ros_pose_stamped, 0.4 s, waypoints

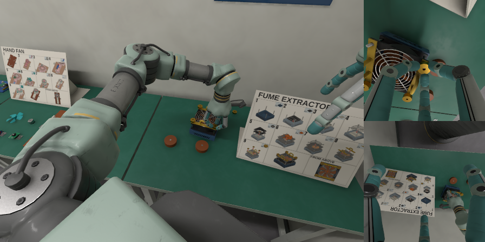R 448 -56 433, 0 0 -100, 0 100 0, 142, tips 0 -82 147, 71 41 147, -71 41 147. L 567 236 106, 0 0 -100, -34 -94 0, 18, tips 0 17 146, 15 -9 146, -15 -8 146. Base. Head 38 46. Camera 90 51 644, 54 43 -72, 62 -79 0
right_pose: {position: {x: 0.4481, y: -0.0562, z: 0.4328}, orientation: {x: -0.002, y: -1.000, z: 0.000, w: 0.001}}
right_gripper: {position: 0.1421}
right_thumb: {thumb_x: 0.0000, thumb_y: -0.0818, thumb_z: 0.1467}
right_index: {index_x: 0.0707, index_y: 0.0408, index_z: 0.1467}
right_middle: {middle_x: -0.0707, middle_y: 0.0408, middle_z: 0.1467}
left_pose: {position: {x: 0.5665, y: 0.2356, z: 0.1063}, orientation: {x: 0.985, y: -0.175, z: 0.000, w: 0.000}}
left_gripper: {position: 0.0184}
left_thumb: {thumb_x: 0.0000, thumb_y: 0.0168, thumb_z: 0.1457}
left_index: {index_x: 0.0149, index_y: -0.0094, index_z: 0.1462}
left_middle: {middle_x: -0.0152, middle_y: -0.0079, middle_z: 0.1461}
base: {forward: 0.0000, left: 0.0000, turn_left: 0.000}
head: {pan: 0.663, tilt: 0.804}

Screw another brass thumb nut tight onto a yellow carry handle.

right_pose: {position: {x: 0.4484, y: -0.0562, z: 0.4327}, orientation: {x: -0.002, y: -1.000, z: -0.001, w: 0.001}}
left_pose: {position: {x: 0.5668, y: 0.2356, z: 0.1056}, orientation: {x: 0.757, y: -0.653, z: -0.001, w: 0.001}}
left_gripper: {position: 0.0040}
left_thumb: {thumb_x: 0.0000, thumb_y: 0.0120, thumb_z: 0.1438}
left_index: {index_x: 0.0088, index_y: -0.0024, index_z: 0.1432}
left_middle: {middle_x: -0.0083, middle_y: -0.0060, middle_z: 0.1430}
base: {forward: 0.0001, left: -0.0001, turn_left: 0.000}
head: {pan: 0.660, tilt: 0.804}
